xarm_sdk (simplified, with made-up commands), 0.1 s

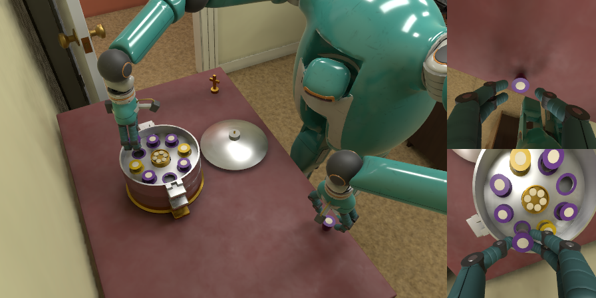R 606 -182 952, 0 0 -100, 49 87 0, 24, tips 0 -21 146, 12 20 147, -12 20 147. L 282 243 862, -16 -5 -99, 26 -96 0, 43, tips 0 31 146, 12 -30 147, -12 -29 147. Base. Camera 772 508 1680, -36 -55 -75, -84 55 0
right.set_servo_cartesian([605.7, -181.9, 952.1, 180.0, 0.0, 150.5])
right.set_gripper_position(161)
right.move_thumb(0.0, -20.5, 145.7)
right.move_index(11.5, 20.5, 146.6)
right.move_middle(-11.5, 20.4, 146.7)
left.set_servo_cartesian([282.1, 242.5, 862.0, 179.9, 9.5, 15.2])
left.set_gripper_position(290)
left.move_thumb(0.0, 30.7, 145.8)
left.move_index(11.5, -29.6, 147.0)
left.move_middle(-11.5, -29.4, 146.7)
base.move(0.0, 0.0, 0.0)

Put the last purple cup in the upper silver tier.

right.set_servo_cartesian([603.6, -181.8, 934.9, 179.5, 0.0, 150.6])
right.set_gripper_position(63)
right.move_thumb(0.0, -16.5, 144.7)
right.move_index(11.5, 17.0, 145.6)
right.move_middle(-11.5, 16.8, 145.8)
left.set_servo_cartesian([282.0, 242.6, 849.6, 179.9, 9.6, 15.6])
left.set_gripper_position(291)
left.move_thumb(0.0, 30.8, 145.8)
left.move_index(11.5, -29.7, 147.0)
left.move_middle(-11.5, -29.1, 146.6)
base.move(0.1, 0.0, 0.0)
